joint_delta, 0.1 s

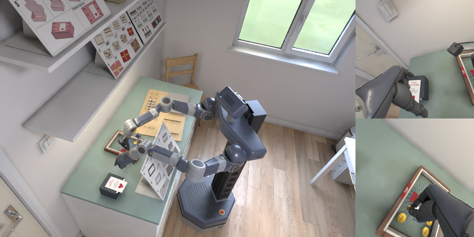R joints 17 93 -99 42 85 -78 61, 660 -179 57, -31 21 -93, 76 -53 -37, 0, tips 16 38 125, 17 50 125, 6 45 62, -10 43 55, -22 41 51. L joints 13 111 -105 54 98 -55 41, 691 43 202, 1 -14 -99, -100 8 -2, 64, tips 15 7 125, 15 -101 125, 6 -44 74, -9 -40 66, -21 -40 60. Torso joints 480. Base. Camera 694 877 1422, -24 -67 -70, -96 25 9

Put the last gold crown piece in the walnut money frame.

R501482497501488514505500t503514495i501496498m500500500r500499500l501500500 L500500500500500500500499t501500500i500500500m500500500l500500500 B500500500
